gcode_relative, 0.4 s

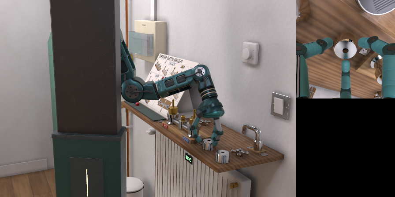R 23 -414 988, 0 0 -100, 86 52 0, 54, tips 0 -36 152, 30 18 152, -30 17 152. Base. Camera -1248 -334 1458, 96 11 -24, 12 -99 0

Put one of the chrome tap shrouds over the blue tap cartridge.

G91 G1 X-0.3 Y0.8 Z-12.8 A0.0 B0.0 C0.0 S61.5
M100 (thumb) 0.0 -10.2 3.3
M100 (index) 12.2 7.4 4.0
M100 (middle) -12.5 7.3 4.5
